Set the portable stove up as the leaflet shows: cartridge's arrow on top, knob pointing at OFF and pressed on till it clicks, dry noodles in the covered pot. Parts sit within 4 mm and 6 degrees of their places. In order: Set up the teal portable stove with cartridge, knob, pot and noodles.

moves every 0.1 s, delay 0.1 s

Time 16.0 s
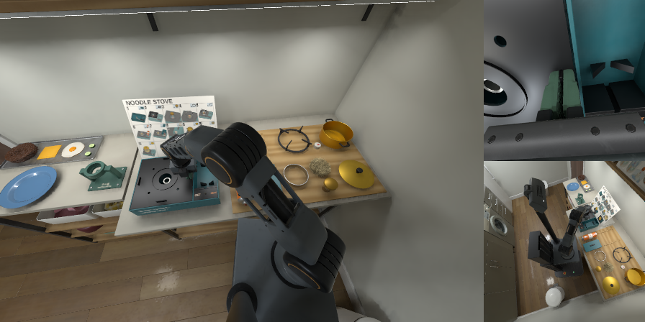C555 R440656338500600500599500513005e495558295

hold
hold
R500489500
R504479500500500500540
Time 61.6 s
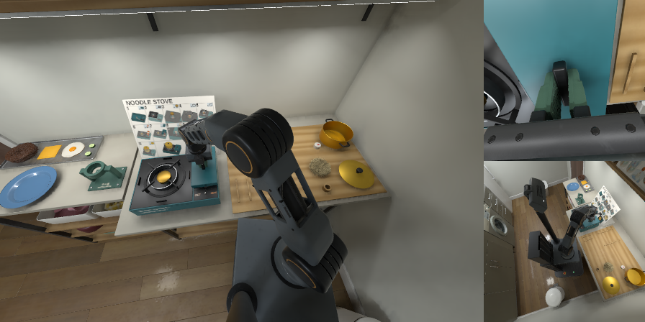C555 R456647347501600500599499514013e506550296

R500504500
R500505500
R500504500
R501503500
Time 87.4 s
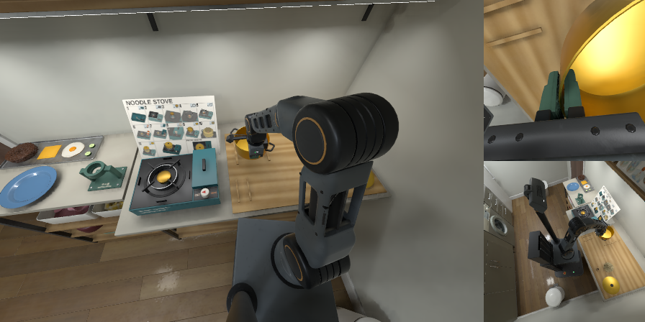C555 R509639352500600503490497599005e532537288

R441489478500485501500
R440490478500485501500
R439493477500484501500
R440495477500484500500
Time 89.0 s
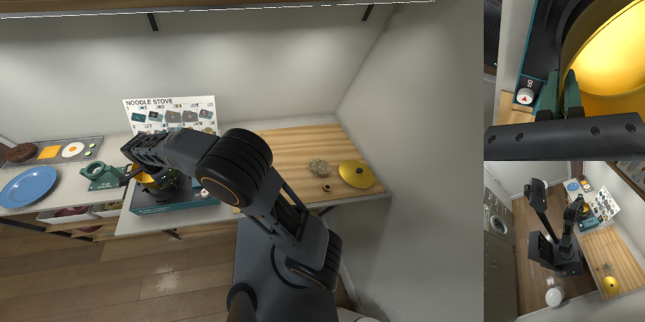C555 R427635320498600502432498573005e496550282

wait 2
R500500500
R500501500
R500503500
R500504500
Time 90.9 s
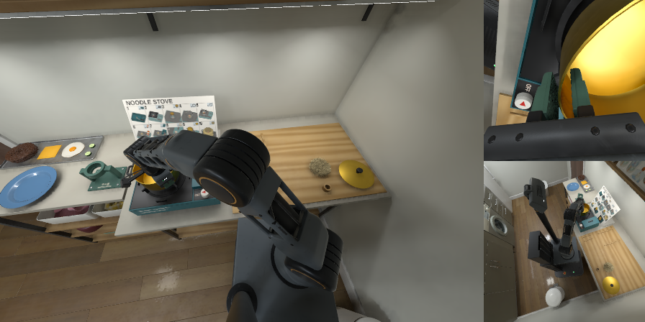C555 R427638320498600502432497574018e495551283

R500489500
R501477500
R502471499
R505472500500501500494
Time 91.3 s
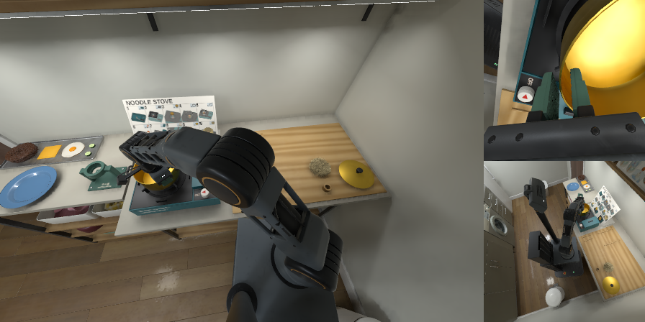C555 R427632320498600502432497573018e497549282

R522480503500504500500
R543492506500509500500
R557501508500518500500
R562507508499525499500
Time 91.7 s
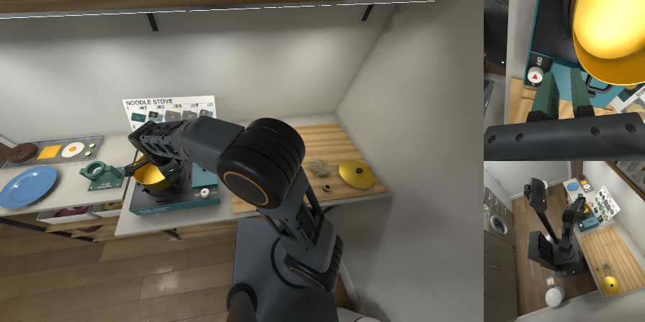C555 R440625322497600502441497580015e506543280

R564510508499528499500
R565511509500529499500
R565511509500530499500
R564511508500530499500
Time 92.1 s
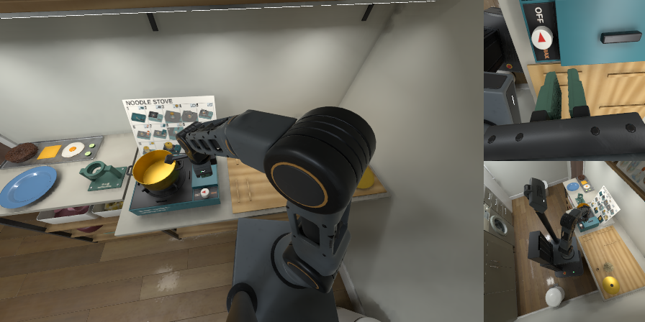C555 R468629326499600502480498598012e521535276

R564510508500529499500
R564510509499529500500
R565511509499530500500
R564511509500530499500
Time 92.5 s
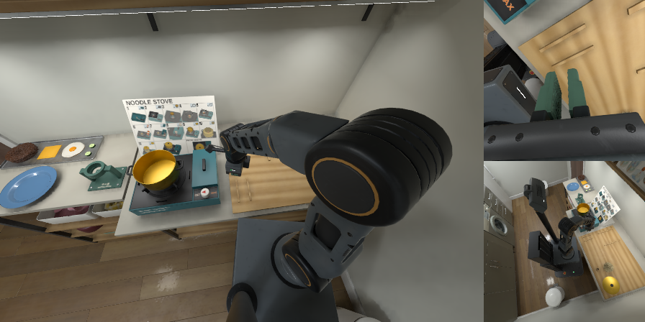C555 R497634330499600501525499597012e532532272

R563510508500530499500
R564510509500530499500
R564510509500529499500
R564511509499530499500
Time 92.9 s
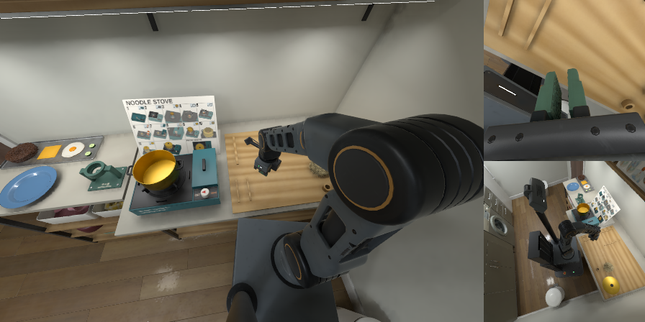C555 R525638333500600501565499576012e539531271

R564510509499530499500
R565510509500530499500
R564510509500529499500
R563511509500529499500
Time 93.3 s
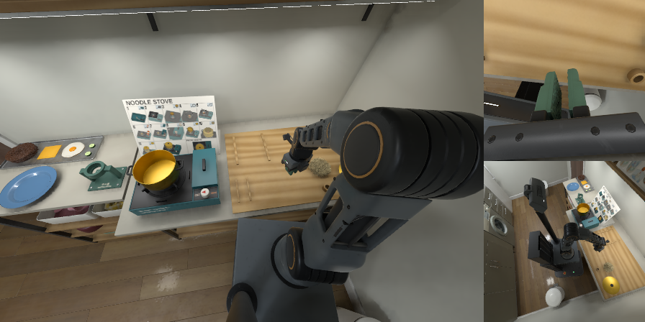C555 R554643337500600500592500539012e544532276

R565511510500530499500
R565510510500530499500
R565510509500530499500
R564510509500529499500
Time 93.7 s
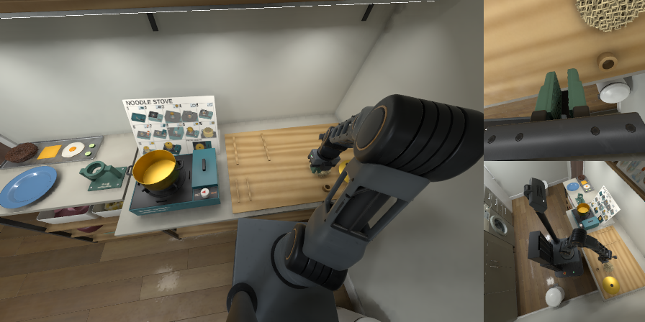C555 R582647341500600500600500495012e555536285

R561510509500524500500
R557509509500518500500
R546507507500510499500
R531505504500504499500
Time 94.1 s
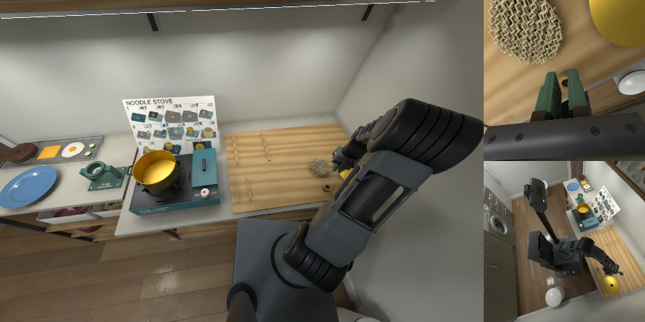C555 R608651344499600499593501463012e568544293

R516503502
hold
R501500501
hold
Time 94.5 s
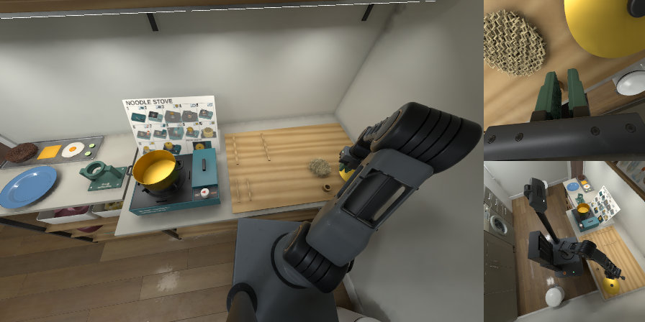C555 R614652345499600499592500461012e573547295

R501502501
R502508505
R504515510
R506522513
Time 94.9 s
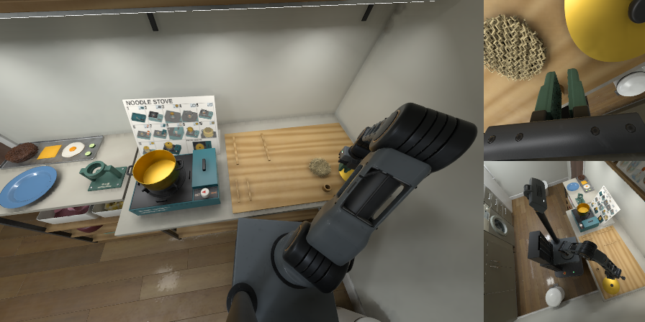C555 R615655346500600499592500461012e574548296

R505527513
R500526510
R493521506
R486512506
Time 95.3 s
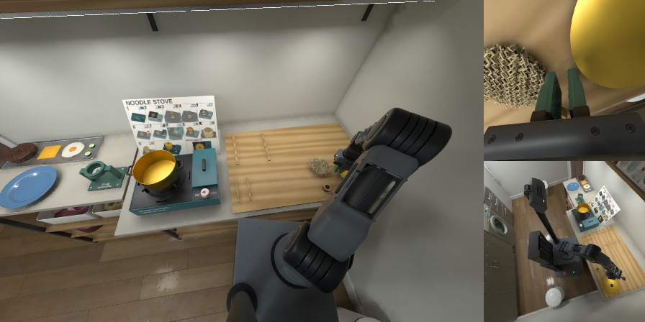C555 R615666351499600499592500461012e578556303

R480504508
R473501510
R469500512501500501510
R469500513502500504500
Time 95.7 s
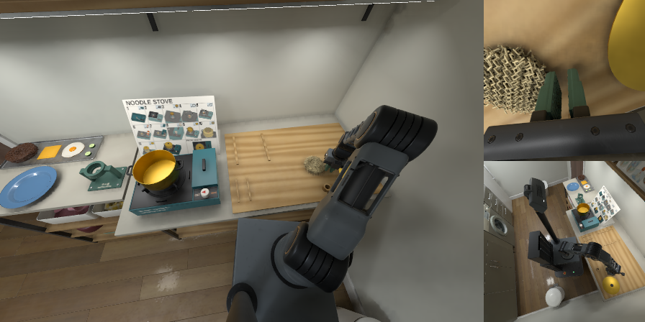C555 R605668355500600499592500461012e575556306

R469501513504500508500
R469502513504500510500
R469503513504500511500
R469503513505500511500
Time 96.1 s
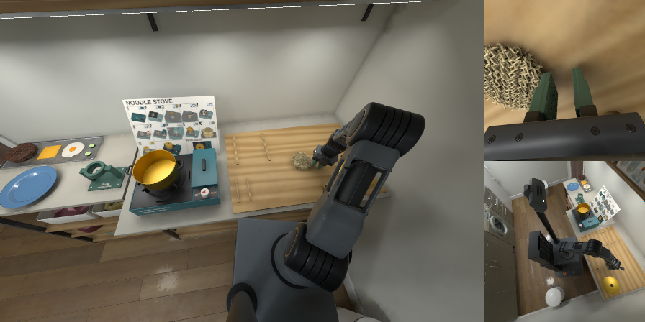C555 R591669361488599504591513461022e570556308

R469503512505500510500
R468502512503499508500
R468502513502500506500
R471501512
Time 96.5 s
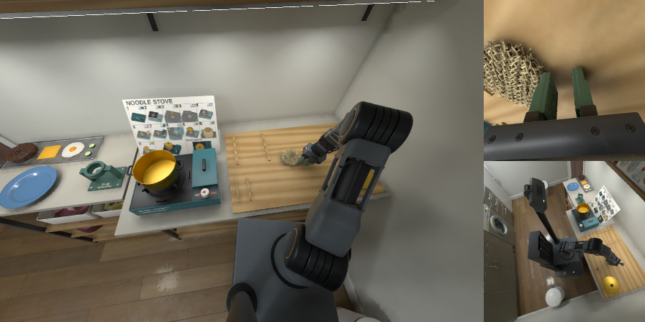C555 R577670367475596510589527463022e567557311

R474500510
R480499508
R487500507500498500500
R498500508500490501500
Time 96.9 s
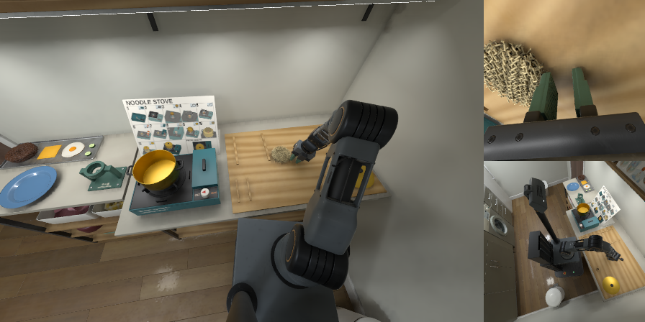C555 R567670371474596511588528463022e562557313

R506500511500481501500
R507500514500478500500
R503500514500477500500
R500500514500478500500
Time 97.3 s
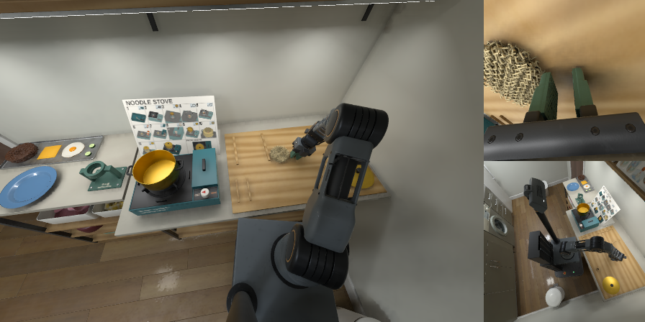C555 R568670376471596502595529489022e563562317

R500500514500479500500
R500500509500487500500
hold
hold
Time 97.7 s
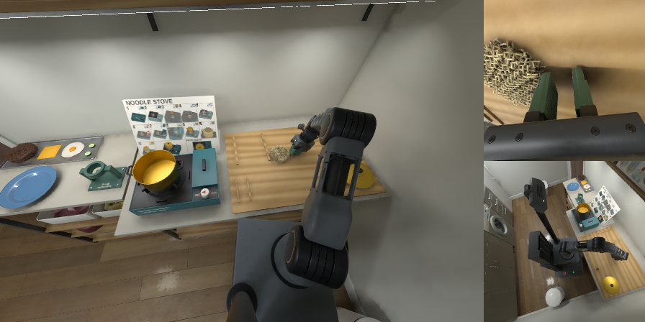C555 R568670381471596495595529513022e563567321

R495500501
R491500502
R492499501
R495499500
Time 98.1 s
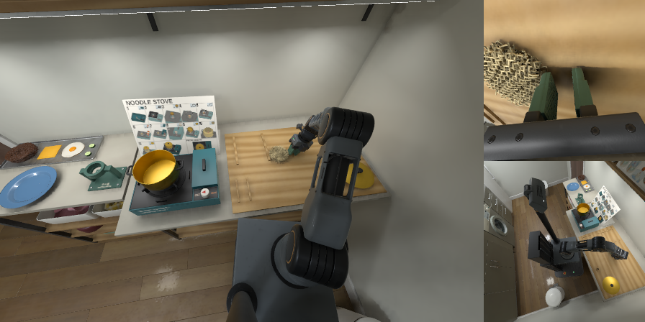C555 R566670381471596495595529512022e562567321

R495498499500500503500
R495495499500500506500
R494492499499500509500
R493490499498500512500
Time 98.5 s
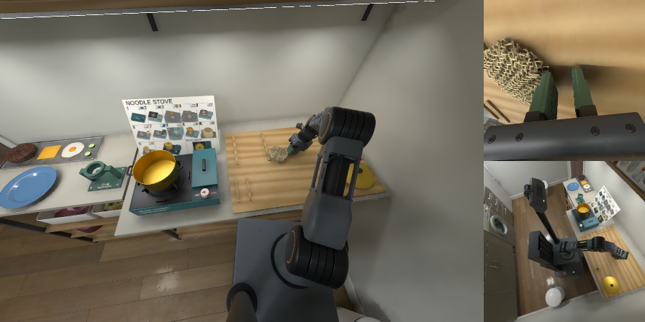C555 R564668381466594495593535512022e562567321

R492489499498500514500
R491488498498500515500
R489487498498500516500
R488487498498500516500
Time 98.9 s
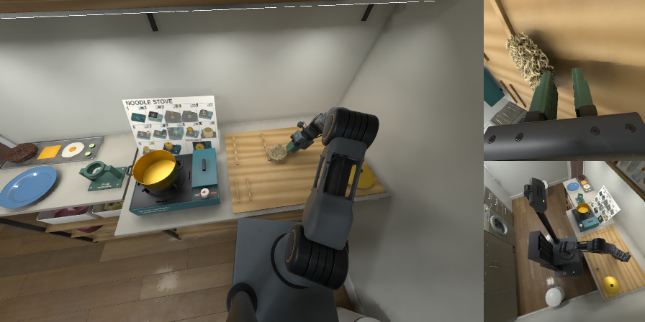C555 R561663381447584493584553511022e565568321

R487488498497500517500
R486489498497500516500
R486489498498500513500
R486489498499500509500
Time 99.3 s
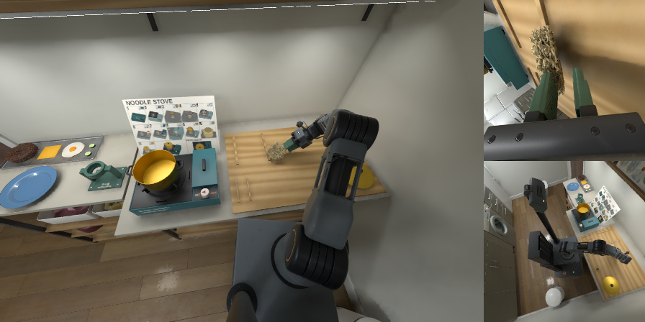C555 R555657380428569490568572508022e567571322

R488491498499500505500
R489493499500500502514
R491494499
R493496499500500500538
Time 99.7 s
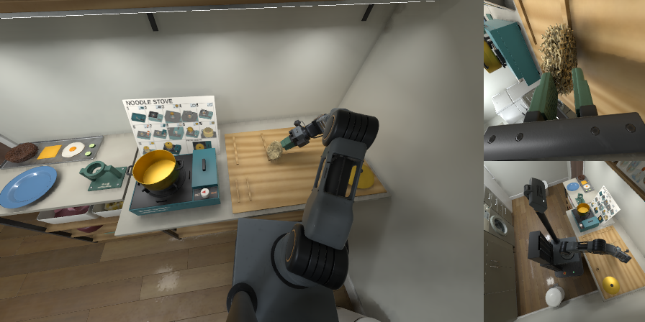C555 R550653379424564490563577508022e566569321

hold
hold
hold
hold
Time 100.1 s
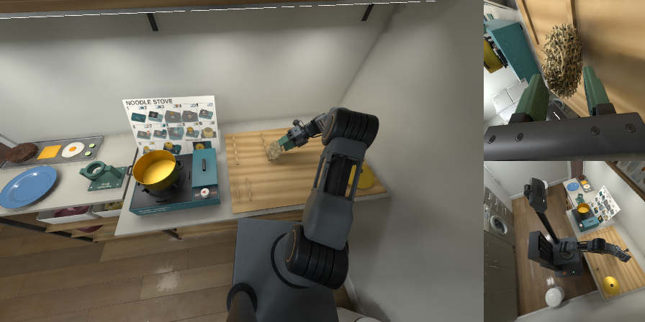C555 R549653379424564489563577508050e565568321

hold
R499500500500500499494
R498501500500500496500
R497503499501500493482
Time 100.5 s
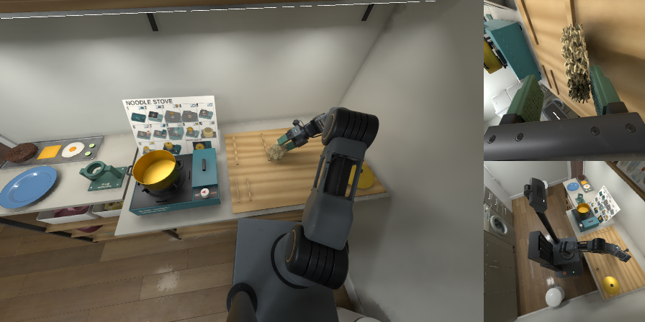C555 R549653379425565489565576508060e565568321

R496505499502500491500
R496506499502500490486
R496506500501500491500
R497505500501500492500
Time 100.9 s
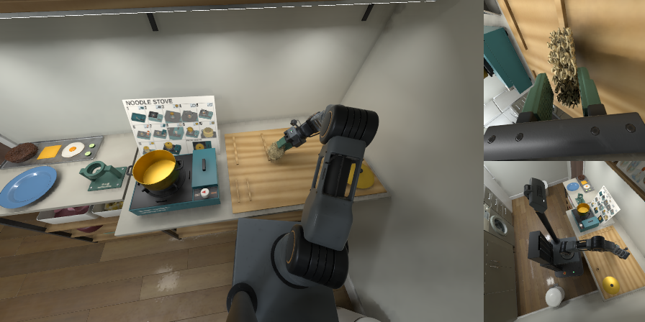C555 R547655379434575491574566510032e561564320

R498502500501500495500
hold
hold
hold
R500500500500500500497
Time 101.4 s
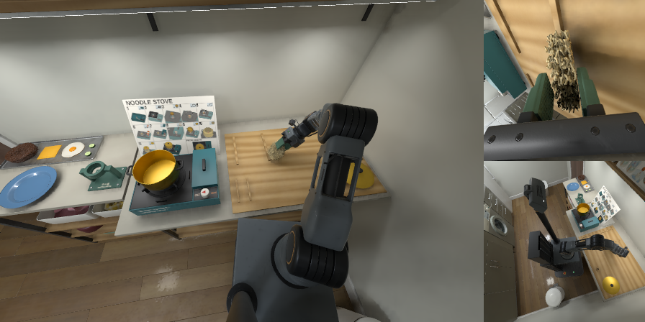C555 R547656379439579492578562510032e559563319

R500500500500500500496
hold
hold
R500500500500500500497
hold
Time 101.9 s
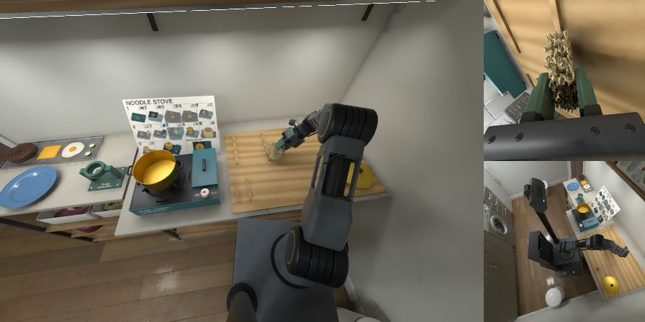C555 R547656379439579492578562510027e559563319

hold
hold
R500500500500500500497
R500500500500500500496
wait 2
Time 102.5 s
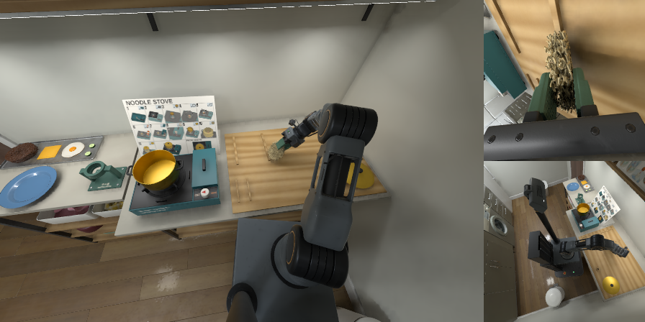C555 R547656379439579492578561510023e559563319

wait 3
R497488499
R492476497
R477471492
R462471487500501500500
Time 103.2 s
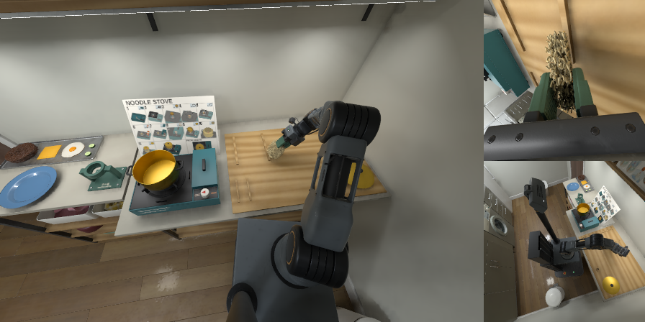C555 R545651378439579492578561510023e558559317

R454474484500502500500
R451476483500502500500
R450478483500502500500
R450478483500503501500
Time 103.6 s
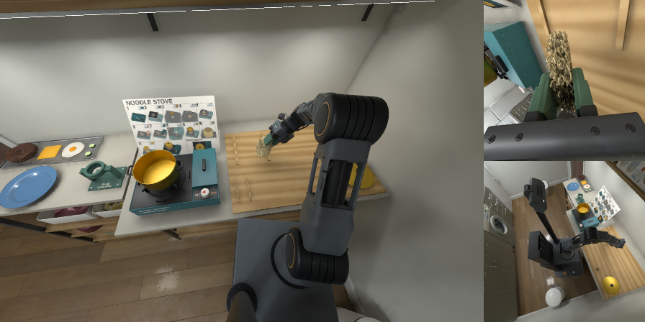C555 R526639372439579493579561508023e548548307

R450478483
R450478483499502501500
R450479483499503500500
R450478483500502500500
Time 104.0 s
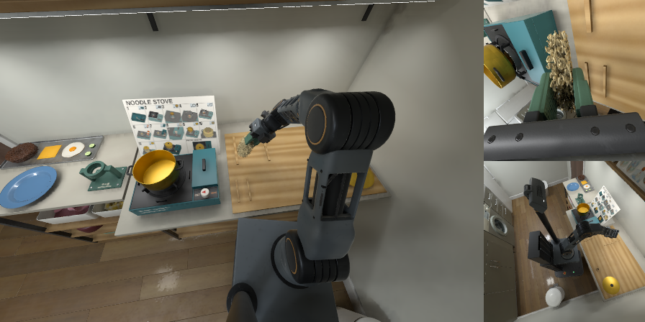C555 R503630364439579495579561505023e539541297

R450478483500502501500
R450478484500502501500
R451479484500502500500
R450478483500502500500
